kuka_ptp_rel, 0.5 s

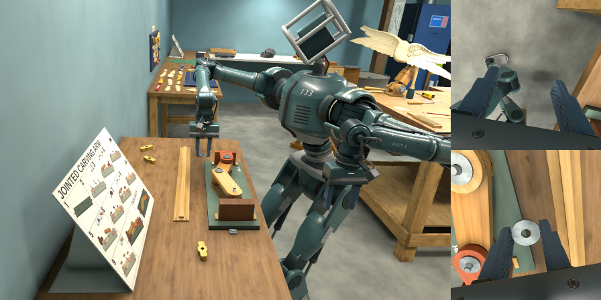R joints 104 34 -108 106 -82 78 3, 432 -118 118, 0 0 -100, 92 -39 0, 30. L joints 104 104 -94 130 93 -99 -83, 272 420 157, 0 0 -100, 94 -34 0, 60. Torso joints 376. Base. Camera 957 973 631, -46 -80 -38, -88 47 6

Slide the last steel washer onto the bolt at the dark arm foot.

R: PTP_REL {A1 0.06, A2 -19.94, A3 3.33, A4 -12.23, A5 4.41, A6 1.00, A7 7.42}
R: GRIP(0.9)
